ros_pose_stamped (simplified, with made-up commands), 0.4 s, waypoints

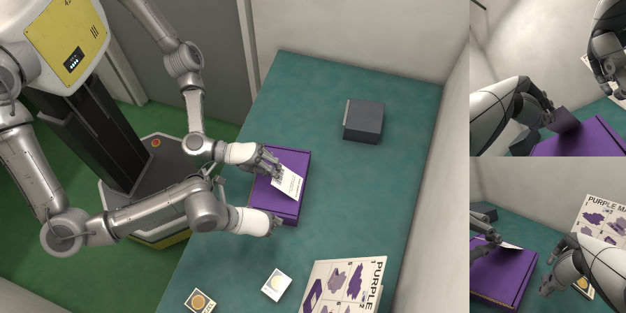R 717 -198 128, -2 34 -94, 100 8 1, 11, tips 17 32 122, 18 70 124, 7 47 80, -11 43 71. L 700 -71 155, 72 11 -68, -66 -18 -73, 0, tips 17 -43 134, 26 -55 135, 7 -57 134, -12 -46 60. Base. Camera 918 -522 1188, -29 39 -87, 91 39 -13
right_pose: {position: {x: 0.7169, y: -0.1981, z: 0.1283}, orientation: {x: -0.667, y: -0.724, z: -0.123, w: 0.125}}
right_gripper: {position: 0.0106}
right_thumb: {thumb_x: 0.0165, thumb_y: 0.0316, thumb_z: 0.1224}
right_index: {index_x: 0.0180, index_y: 0.0699, index_z: 0.1239}
right_middle: {middle_x: 0.0067, middle_y: 0.0468, middle_z: 0.0799}
right_ring: {ring_x: -0.0106, ring_y: 0.0435, ring_z: 0.0712}
left_pose: {position: {x: 0.7000, y: -0.0707, z: 0.1554}, orientation: {x: -0.718, y: 0.571, z: -0.273, w: 0.290}}
left_gripper: {position: 0.0000}
left_thumb: {thumb_x: 0.0174, thumb_y: -0.0435, thumb_z: 0.1339}
left_index: {index_x: 0.0262, index_y: -0.0553, index_z: 0.1352}
left_middle: {middle_x: 0.0069, middle_y: -0.0571, middle_z: 0.1344}
left_ring: {ring_x: -0.0116, ring_y: -0.0464, ring_z: 0.0604}
base: {forward: 0.0000, left: 0.0000, turn_left: 0.000}

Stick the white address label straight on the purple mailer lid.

right_pose: {position: {x: 0.7169, y: -0.1977, z: 0.1283}, orientation: {x: -0.662, y: -0.730, z: -0.121, w: 0.121}}
right_thumb: {thumb_x: 0.0170, thumb_y: 0.0320, thumb_z: 0.1222}
right_index: {index_x: 0.0180, index_y: 0.0698, index_z: 0.1239}
right_middle: {middle_x: 0.0066, middle_y: 0.0470, middle_z: 0.0801}
right_ring: {ring_x: -0.0106, ring_y: 0.0434, ring_z: 0.0716}
left_pose: {position: {x: 0.6830, y: -0.0730, z: 0.1359}, orientation: {x: -0.717, y: 0.571, z: -0.276, w: 0.291}}
left_gripper: {position: 0.0005}
left_thumb: {thumb_x: 0.0134, thumb_y: -0.0514, thumb_z: 0.1310}
left_index: {index_x: 0.0248, index_y: -0.0500, index_z: 0.1335}
left_middle: {middle_x: 0.0060, middle_y: -0.0538, middle_z: 0.1327}
left_ring: {ring_x: -0.0116, ring_y: -0.0464, ring_z: 0.0603}
base: {forward: -0.0001, left: 0.0000, turn_left: 0.000}
